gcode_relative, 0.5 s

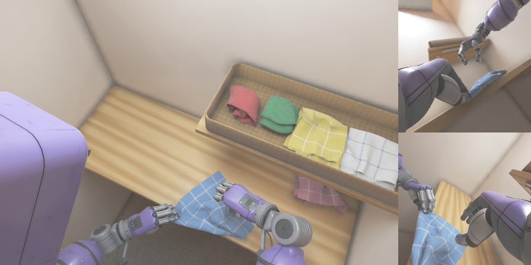R 406 -140 924, 10 36 -93, 25 89 37, 33, tips 15 23 124, 21 71 125, 4 71 125, -13 71 122. L 329 -3 808, 64 -59 -49, -36 33 -87, 0, tips 14 -40 125, 17 -49 125, 4 -50 125, -13 -48 122. Base. Camera 183 -213 1748, 42 26 -87, 44 -90 -5

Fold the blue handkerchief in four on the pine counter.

T1 G91 G1 X0.0 Y0.0 Z0.0 A0.0 B0.0 C0.0 S33.0
T2 G91 G1 X35.8 Y10.3 Z36.2 A8.4 B8.6 C-10.1 S0.0
T2 M100 (thumb) -0.4 2.5 1.0
T2 M100 (index) 0.7 -1.4 0.5
